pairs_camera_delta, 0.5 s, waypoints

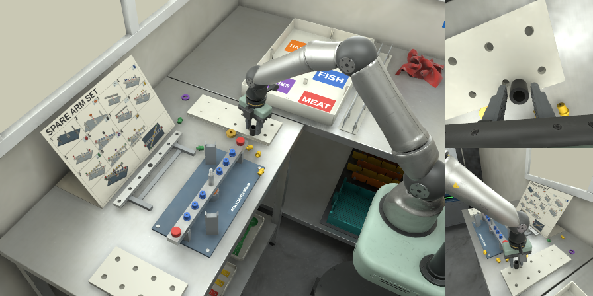R 110 -69 1512, 0 68 73, 72 51 -47, 35. Camera 1089, 0 -68 -73

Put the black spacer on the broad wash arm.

position x=-2 y=-13 z=-20 rotation rx=+0.0 ry=+0.0 rz=+0.0 grip=-34
